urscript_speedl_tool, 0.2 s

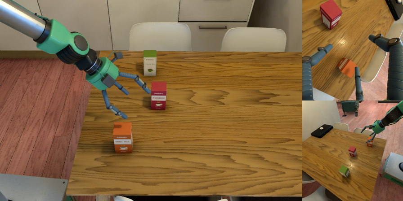R -58 698 694, 61 79 1, 79 -61 0, 128. Camera 1640, 0 71 71, 100 -1 0

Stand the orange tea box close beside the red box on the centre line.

speedl(in_tool([-0.168, -0.106, -0.035, 0.00, 0.01, -0.02]), a=5)
rq_move(0)
